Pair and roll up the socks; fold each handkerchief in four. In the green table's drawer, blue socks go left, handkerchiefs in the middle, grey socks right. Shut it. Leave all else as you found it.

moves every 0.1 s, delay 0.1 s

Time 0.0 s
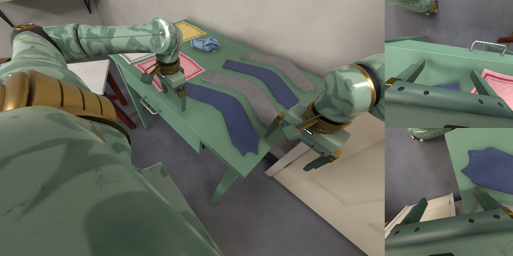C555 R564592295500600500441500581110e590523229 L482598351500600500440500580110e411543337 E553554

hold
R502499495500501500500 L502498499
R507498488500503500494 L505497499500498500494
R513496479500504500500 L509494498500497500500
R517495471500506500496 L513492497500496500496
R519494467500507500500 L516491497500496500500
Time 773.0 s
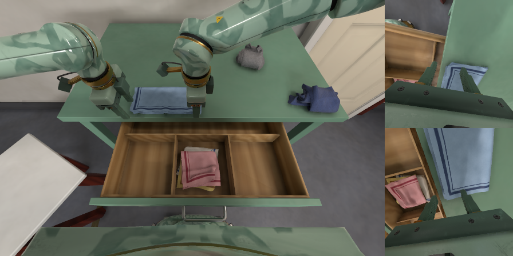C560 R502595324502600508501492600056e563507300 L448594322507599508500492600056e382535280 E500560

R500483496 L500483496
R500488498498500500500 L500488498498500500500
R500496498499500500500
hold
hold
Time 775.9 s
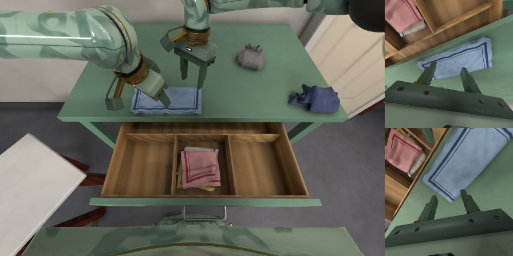C560 R498586343492599490419500559056e557516303 L476585325516595528417497555059e398525293 E500560

R497501507497485501500 L520502501502485496500
R497503505498485501500 L519503501502485497500
R498505504499485500500 L519505502501484498500
R499508504499485500500 L519508502501484499500
R499511504499485500500 L519510502501484500500
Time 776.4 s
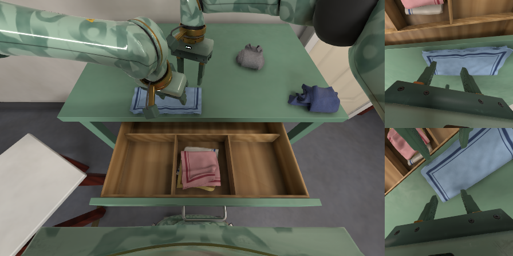C560 R497588346494599485407500537056e551520303 L486587326511593534405500531059e407524298 E500560

R499513503500485500500 L518512503501484500500
R499514502500485500500 L518512502502485500500
R499512501500487500500 L515511501501488500500
R500509501500491500500 L511507501501491499500
L505504500
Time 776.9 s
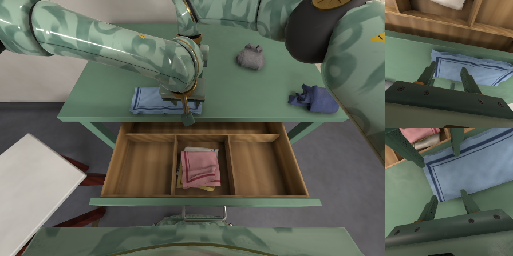C560 R497595348499598483401500510056e544527303 L495594328501592539400500504059e425524303 E500560

hold
L500499499500500500500
hold
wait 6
R500503499 L500502500
R499506500 L499506500
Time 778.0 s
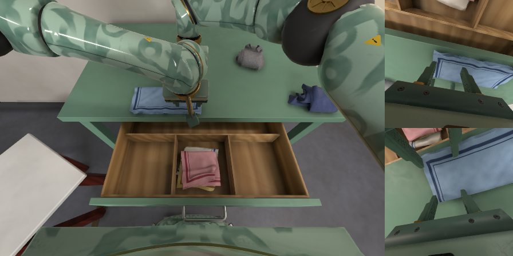C560 R497595348499599483400501510056e543527303 L496594328501592539400500503059e426524303 E500560

R498509500 L498510500
R498511500 L498511500
R499510500 L499510500
R499507501 L499507500
R499504500500500500503 L499503500500500500497
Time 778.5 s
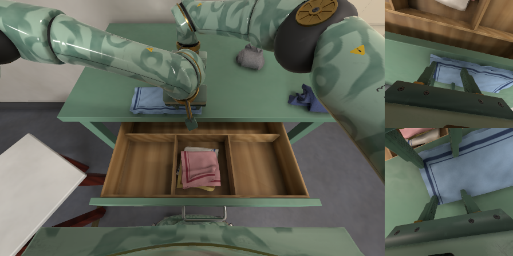C560 R496600348499598483400500510056e542530303 L495599328501592539400500503059e425527304 E500560

R499504500500499500503 L499501500500500500496
L500501500
L500501500500500500503
hold
hold
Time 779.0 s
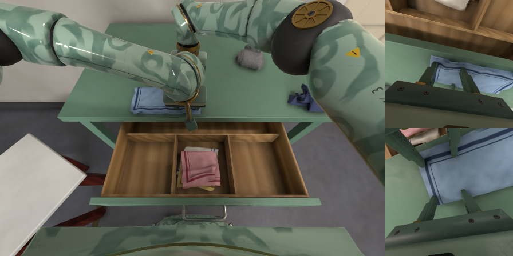C560 R496600349498599483400500509058e541531303 L495600328501592539400500503058e425528304 E500560

R500503499
hold
L500501500
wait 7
R500503500500500500490 L500501500500500500490
hold
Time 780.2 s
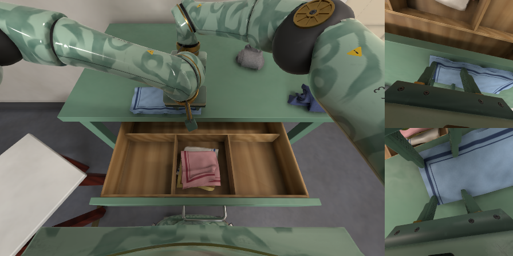C560 R496600349498599483400500509058e542531303 L495600328501592539400500503055e425528304 E500560

R500503499500500500497 L500501500500500500497
hold
hold
hold
R500502499499500500490 L500501500499500500490
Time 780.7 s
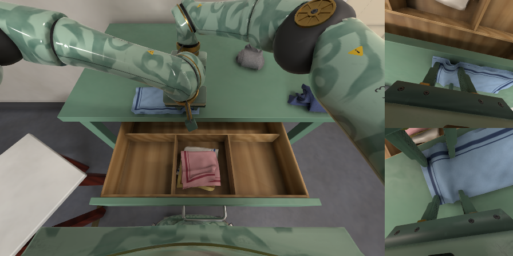C560 R496600349498599484400500510046e542531303 L495600328501592539400500503045e426528304 E500560

hold
hold
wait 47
R499503499500500500490 L501501500500500499490
hold
L500501499500500500500
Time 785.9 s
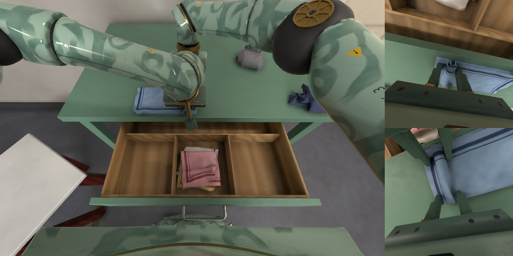C560 R496600349499599483400500510027e542531303 L495600328501592539400500502025e425528304 E500560

R500503499500499500497
hold
hold
hold
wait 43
R500503500499500500490 L500501500500500500490
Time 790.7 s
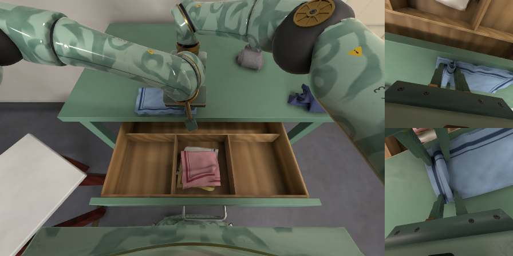C560 R496600348499599483400500509024e542531303 L495600328501592539400500502025e425528304 E500560

hold
R499503499500500500497 L500501499500500500497
hold
R500503499500500500494 L500501500499500500493
R500503499500500500494 L500501500499500500493
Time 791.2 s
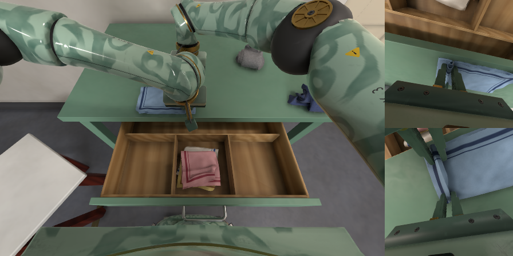C560 R496600348499599483400501510008e541531303 L495600328501592539400500502005e425528304 E500560

hold
hold
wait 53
R499497499 L500495500
R499490500 L499488500500501500500
R498481500500501501500 L497479499500501500495
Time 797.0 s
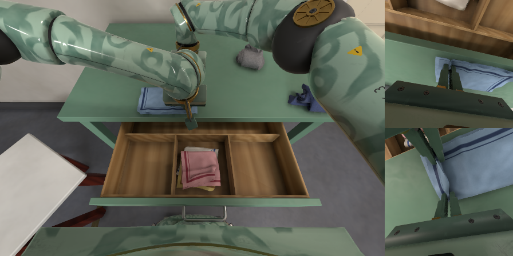C560 R496598348499599483400501510007e541529302 L495598328501592539400500503005e425526303 E500560

R496474499 L495472499500501500500
R496471498500502500500 L495470499500502500500
R495472498500503499500 L494472499500504500500
R494472497500504500500 L492472498500504500500
R493472496500505500500 L491473496500504500500
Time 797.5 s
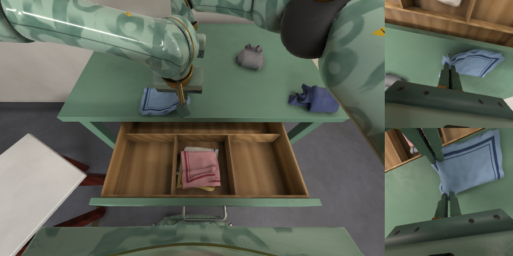C560 R493584348498599483401500514007e541521301 L491583328503592538400500508004e419517300 E500560

R494472495500505500500 L490473495501505500500
R494473494500505500500 L489473494500505501500
R495472494500508500500 L488472495500507501500
R495473494500510500500 L488472495500510500500
R495472493499512500500 L486472495500512500500
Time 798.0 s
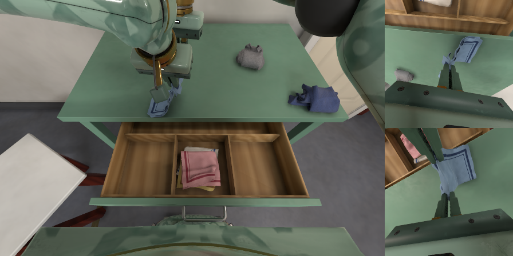C560 R490569345496599484404500527007e540513299 L485568325508592538402500520004e409510295 E500560

R495473493499513500500 L484473496500513500500
R497475493500514500500 L486476497500514500500
R498479492500514500500 L489479497500514500500
R499483492500515499500 L493483498500515500500
R501485493499516499500e505486495 L496486499499516499500
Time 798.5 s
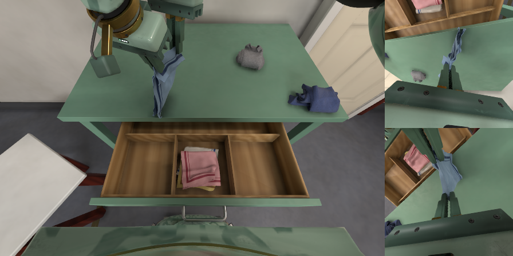C560 R488557341492599485414501552007e543505297 L479555323518592534411501545004e398510289 E500560

R503488492498515499500e505486496 L497488500499515499500
R504488492498515498500e509490496 L498488500499515498500
R506489492499515498500e513492498 L498489499499516498500
R508491492499516498500e515491498 L498491499499516498500
R509492491499516499500e516488497 L499493499499515499500
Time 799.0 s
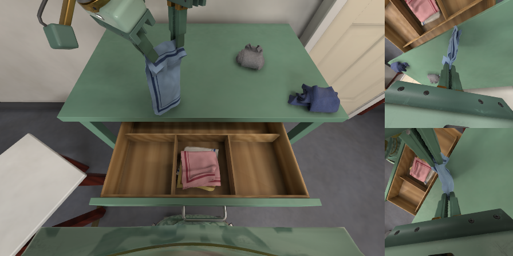C560 R490551338491598485431504572007e547500296 L478550323529592526426504567004e394513287 E500560

R510494491498515499500 L500494499499515499500
R509496493498512499500 L501496499499513499500
R507499495499509499500 L500499499499509499500
hold
hold
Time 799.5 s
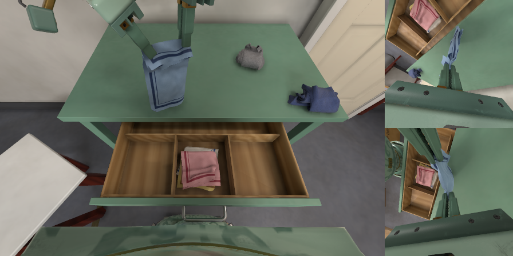C560 R495550334489598485449507586004e555496294 L478548323536592517443507582004e393517287 E500560

L500500499500501500500
L500500500
hold
R501499499
hold
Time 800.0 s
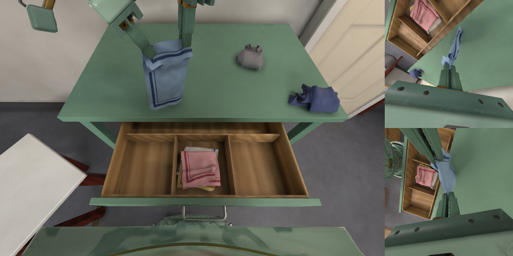C560 R495550334489598485449507586004e555496294 L478548323536592517444507582004e393517288 E500560

hold
hold
hold
hold
hold
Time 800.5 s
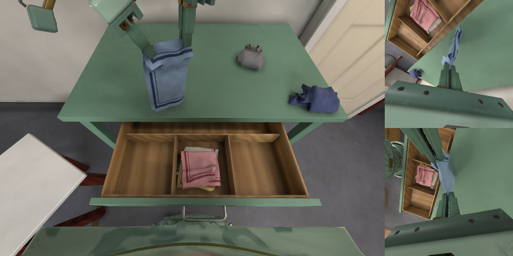C560 R495549334489598485449507586004e555496294 L478548323536592517444507582004e393517288 E500560

hold
hold
R502499498499503500500 L501498498499503500500
R504498495499507500500 L502498498499507499500
R506497492498511499500 L503498497498511499500
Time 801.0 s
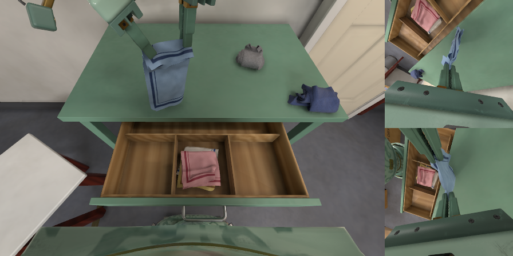C560 R496549334488598485453508588004e557495294 L478548323537592514448508585004e393518288 E500560

R508497489498513499500 L504497496498513499500
R510497487497515499500 L505497496497514499500
R511497486497515499500 L507498495497515499500
R510498484497515499500 L508498494497515499500
R510498483497515499500 L508498494497515499500
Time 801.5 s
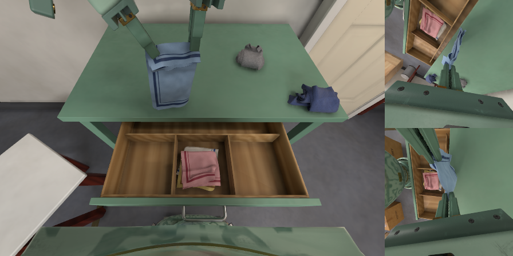C560 R500548327486598483479514597004e566492292 L481547320540592499472514595004e397520291 E500560

R511498482497514499500 L508499494498515499500
R511499481497514499500 L509500493498514499500
R512500479496511500500 L510500490496511499500
R513501477494507500500 L511501486494507499500
R515503474493505500500 L513504480494505500500
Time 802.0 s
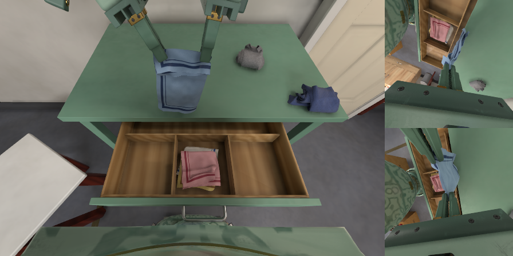C560 R507548316483596480500521598004e577490289 L486547316540590484493521598004e402521295 E500560

R515505472493504500500e521500493 L514505475493504500500
R514507471493503500500e520501493 L514506471493504500500
R512508470493503500500e518502494 L513508470493504499500
R510509471493503500500 L510509471493503499500
R508509471493502500500 L508509472493502500500
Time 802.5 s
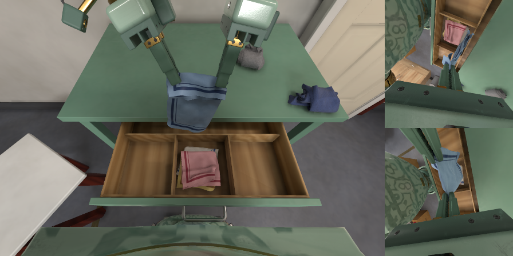C560 R514553301480593469507533594004e588491285 L493551301539587470500532595004e405523296 E500560

R507511472493500500500 L506511472493501500500
R506513472493500501500 L506513472493500500500
R505515472493500501500 L505515472493500500500
R504515472493500500500 L504515472493501500500
R504515473493500500500 L503516473493501499500
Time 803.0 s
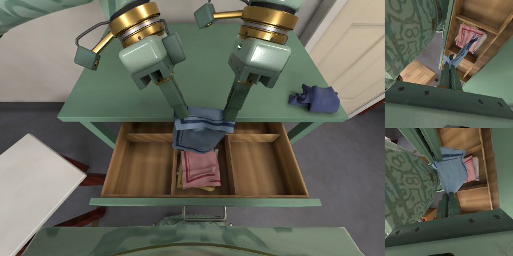C560 R517560287480588458507544589004e594496285 L496559287538583459500544590004e405529297 E500560

R503516473493500501500e506509502 L503516473493500499500
R503517474494500501500 L503516473494500500500
R503516475495500501500 L502516475494500500500
R502517475495499501500 L502518475494500500500
R502517476495500500500 L501518476495500500500
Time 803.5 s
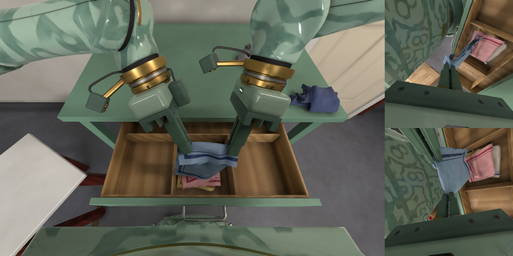C560 R518570273479583449506554584004e597502287 L498569273539578450500554584004e405537297 E500560

R502515480496500500500 L501514480496500500500
R501510486497500500500 L501510486497500500500
R500505493 L500505493
hold
hold
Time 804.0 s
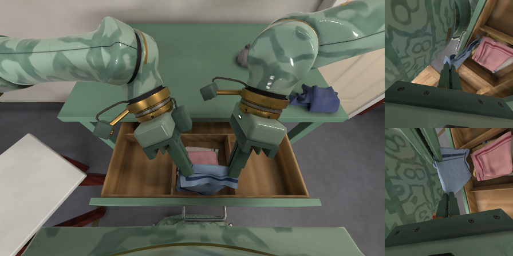C560 R518575267479581445506558582004e598505289 L498574267538576447500557582004e405542297 E500560

L500500499
hold
hold
hold
hold
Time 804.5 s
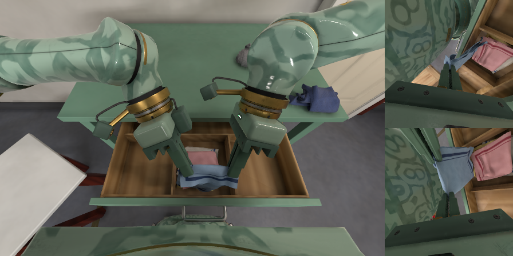C560 R518575267479581445506558582004e598505289 L498574267538576447500557582004e405542297 E500560

hold
hold
hold
hold
hold
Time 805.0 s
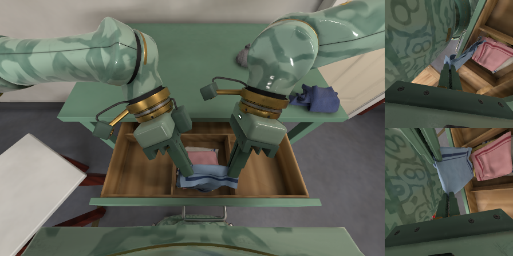C560 R518575267479581445506558582004e598505289 L498574267538576447500557582004e405542297 E500560

hold
hold
hold
hold
hold
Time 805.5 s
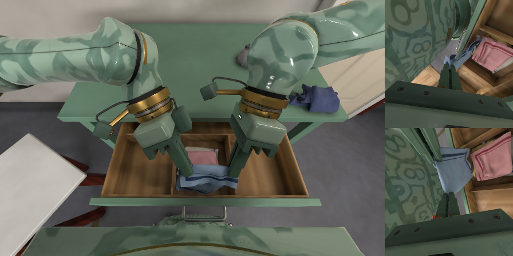C560 R518575267479581445506558582004e598505289 L498574267538576447500557582004e405542297 E500560

R500505500 L500505501
R500511502501500500500 L500511503501500500500
R500515506502500500500e497504504 L500515506502500500500
R500517510503500500500e496502504 L500517509503500500500
R500515514505500500500 L500515514505500500500
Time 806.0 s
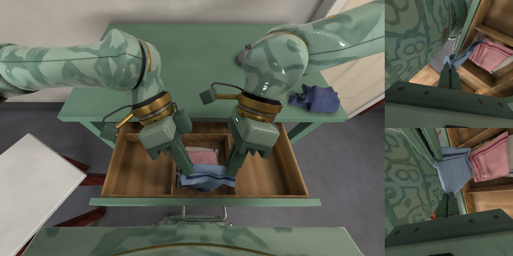C560 R518581270479582447506556583004e596507290 L498580269538577449501555583004e405545297 E500560

R500513518507500500500 L500513519507500500500
R500511520508500500500 L500511520507500500500
R500512521508500499500 L501512520508500500500
R500512520508500499500 L501513520509500500500
R500513519508500499500 L500513520509499500500
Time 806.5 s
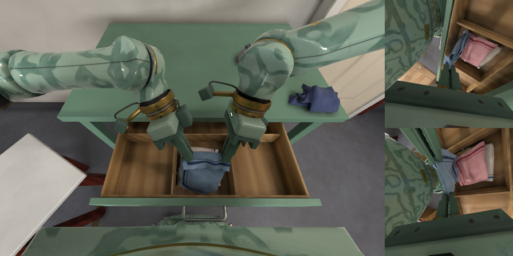C560 R518588280480589458507544590004e594507292 L498587280538583460501543590004e405547296 E500560

R500514518508500499500 L500514519508499500500
R500515519509500500500 L500515518508500500500
R500515519509500500500 L500515518509500500500
R500515518509500499500 L500514518510500500500
R499515518510500499500e490495504 L499515518510500500500
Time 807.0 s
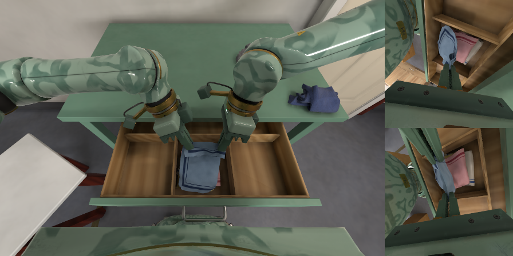C560 R518596291481594472507530595004e590508294 L498595291538588473501529596004e405550296 E500560

R500515517509500500500 L499515518509500500500
R500511514507500500500 L500512514507499500500
R500508510506500500500 L500508510506500500500
R500504504 L500504505
R500501501
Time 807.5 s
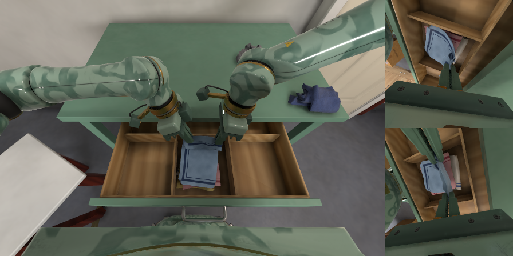C560 R518601297481597483507518598004e587507295 L498600297538591483501518598004e405552295 E500560

hold
hold
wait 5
R499502503502501500500 L499502504502501500500
R499505507503503499500 L499505509504502500500
R498510508504504499500e495507504 L498510511505503499500
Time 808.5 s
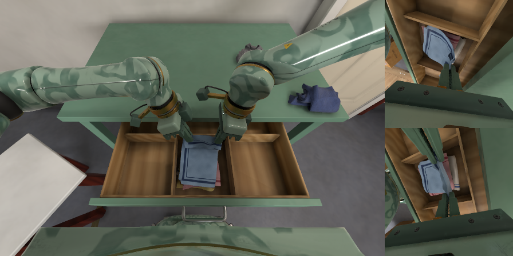C560 R518603299482597486509516598004e586507295 L498602299538591485502515599004e405553295 E500560

R496515507504504500500e498514506 L497515510505504499500
R496518501503504500500e495516507 L497518504504504500500
R496517494502504500500e497516506 L496518497502504500500
R496511487501503500500e501514504 L496511489500503500500
R496504482499502500500 L496504483
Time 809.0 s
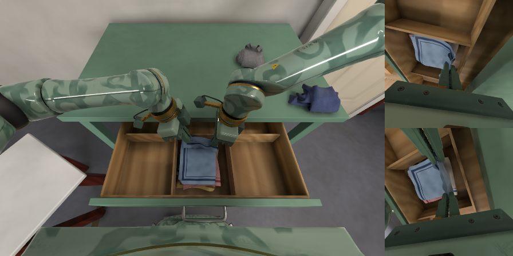C560 R516611298481598492516511598004e585515298 L496610300538591486509511599004e404559293 E500560

R497500478498501500500 L496501479498501501500
R497499476498501501500 L496500477497501500500
R497500476497501501500 L497499476497501500500
R497500476496500501500 L497500476496501501500
R497500477496500501500 L497500477495501501500
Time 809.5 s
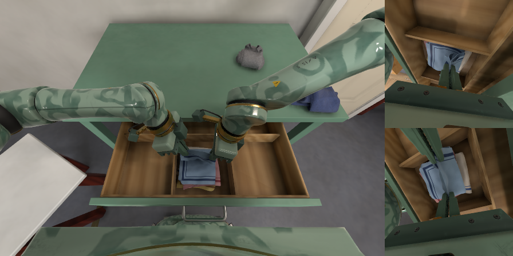C560 R515612286480597487518516597004e585517299 L494611288537591482510516598004e401560291 E500560

R497501477495500501500 L497501476495501500500
R497502477495500501500 L497502477495500500500
R497503478495500501500 L497503478495500501500
R498503482496500501500 L498503482496500501500
R499503487497500500500 L499503487497500500500
